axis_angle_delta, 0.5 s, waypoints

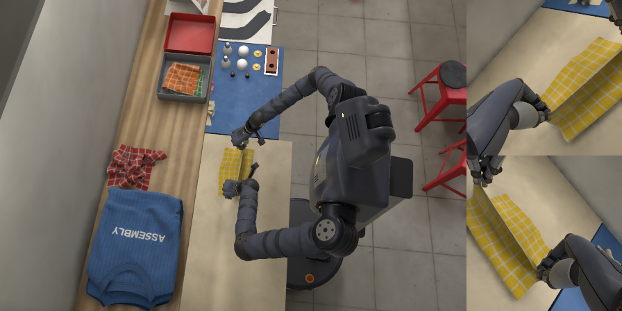R 408 -264 72, -16 -1 -99, 89 43 -14, 0, tips 14 40 125, 18 51 126, 2 48 126, -13 46 122, -27 49 109. L 402 -44 75, -16 -3 -99, -97 19 15, 0, tips 13 -45 125, 17 -54 126, 3 -51 127, -12 -45 120, -27 -49 109. Base. Camera 326 510 1784, 6 -39 -92, -98 -19 1

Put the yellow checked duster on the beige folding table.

right position: 3.3 0.1 -1.5; rotation: -0.31 0.95 0.01 7.2; thumb: 0.4 2.4 -1.0; index: 0.1 -1.4 -0.6; middle: 0.2 -0.8 -0.4; ring: 0.0 0.0 0.0; little: 0.0 0.0 0.0
left position: 3.3 0.2 -1.7; rotation: 0.09 1.00 0.02 7.0; thumb: 0.5 -2.4 -1.0; index: 0.3 1.8 -0.7; middle: 0.1 1.1 -0.5; ring: 0.0 0.0 0.0; little: 0.0 -0.1 0.0
base: 0.0 0.0 0.0
